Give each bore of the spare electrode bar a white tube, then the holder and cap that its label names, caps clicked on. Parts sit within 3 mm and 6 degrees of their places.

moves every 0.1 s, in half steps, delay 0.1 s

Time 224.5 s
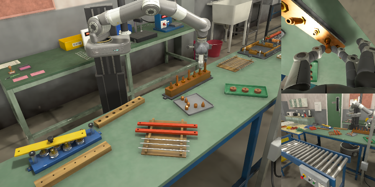C530 R598667628502600505526495596013t500481675i530594676m500517677r470595676e515553592

R497478500
R497480500
hold
R498496501
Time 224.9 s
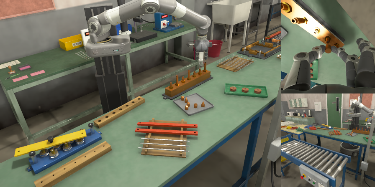C530 R598663628502600505526495596013t500481675i530594676m500517677r470595676e514550592

hold
hold
R500506500499500498500
R501514502496500498500
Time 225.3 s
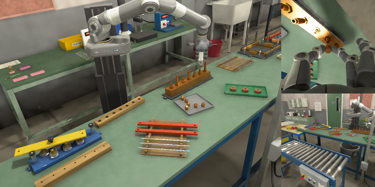C530 R598663628502600504526495596013t500481675i530594676m500517677r470595676e514550592

R500516503494500499500
R497514502496500498500
R491512502498500497500
R487512502
